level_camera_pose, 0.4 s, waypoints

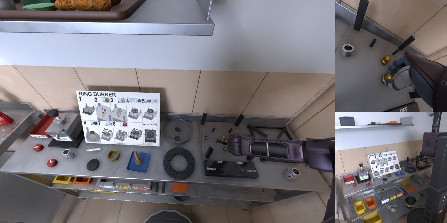R 305 623 322, 0 100 0, 57 0 82, 11, tips 11 27 104, 20 49 105, 5 52 105, -8 34 52, -17 33 47. Base. Camera 676, 0 74 67, 100 0 0
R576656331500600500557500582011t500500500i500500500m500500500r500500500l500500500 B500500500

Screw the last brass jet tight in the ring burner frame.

R576656331500600500593501536000t505526489i498490496m499487494r500500497l500500498
